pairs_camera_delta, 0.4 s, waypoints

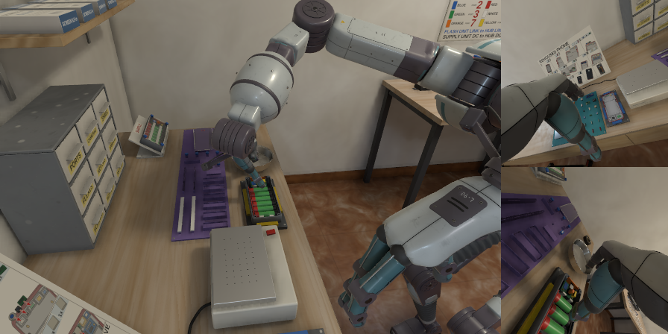R 17 4 961, 44 62 65, -19 -65 74, 71, tips 22 -6 153, 22 117 156, 9 54 93. L 193 154 399, 0 83 56, 95 -18 26, 119, tips 22 14 152, 30 -130 154, 6 -130 154. Base. Camera 621, 0 -83 -56

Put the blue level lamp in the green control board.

R: position x=-67 y=-39 z=+58 rotation rx=-1.0 ry=-6.2 rz=+14.2 grip=-21 thumb thumb_x=+0 thumb_y=+18 thumb_z=-1 index index_x=+0 index_y=-10 index_z=-2 middle middle_x=+0 middle_y=+0 middle_z=+0 | L: position x=+0 y=-1 z=+0 | base forward=+0 left=+0 turn_left=+0.0
